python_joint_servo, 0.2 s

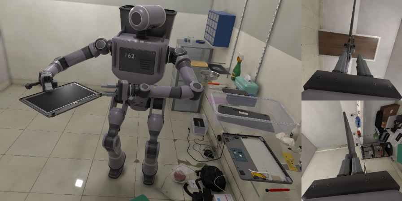R joints 29 60 -28 93 -36 21 10, 591 -321 147, 80 59 3, 4 0 -100, 10. L joints 65 27 -80 101 0 -2 -25, 482 -96 147, 35 -94 3, -6 1 100, 32. Torso joints 323. Camera 1502 262 645, -89 -10 -45, -16 98 9
right.servo_j([0.514, 1.051, -0.484, 1.616, -0.630, 0.368, 0.182])
right.gripper.move(0.010)
left.servo_j([1.138, 0.463, -1.395, 1.757, 0.004, -0.037, -0.443])
left.gripper.move(0.032)
torso.move(0.323)

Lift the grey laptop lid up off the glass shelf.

right.servo_j([0.500, 1.047, -0.482, 1.644, -0.627, 0.345, 0.182])
right.gripper.move(0.000)
left.servo_j([1.162, 0.586, -1.373, 1.765, -0.026, 0.153, -0.467])
